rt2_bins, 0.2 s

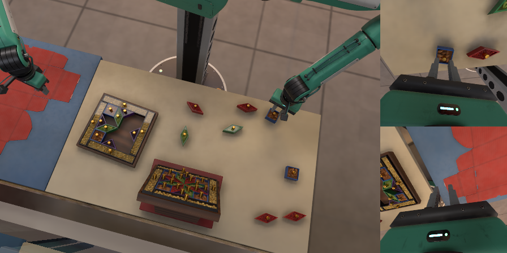R 532 -405 153, 0 0 -100, -8 -100 0, 24. L 232 484 68, 0 0 -100, -19 -98 0, 24. Base. Camera 806 247 1139, -33 -7 -94, -35 93 5

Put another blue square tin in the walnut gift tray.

0 128 128 128 128 128 128 200 128 127 119 128 128 128 200 128 128 128
